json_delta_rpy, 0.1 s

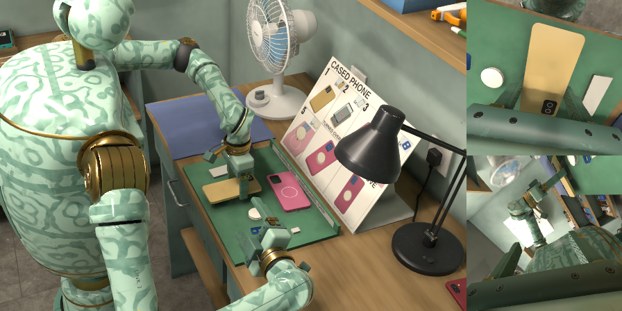R 328 -237 168, -1 100 0, -38 0 -92, 84. L 404 20 40, 1 0 -100, -1 100 0, 69. Base. Camera -46 -1093 1045, 29 74 -60, 93 -36 0

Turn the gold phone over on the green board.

{"left": {"position": {"x": -0.5, "y": 0.2, "z": -2.0}, "grip": 0.54}}
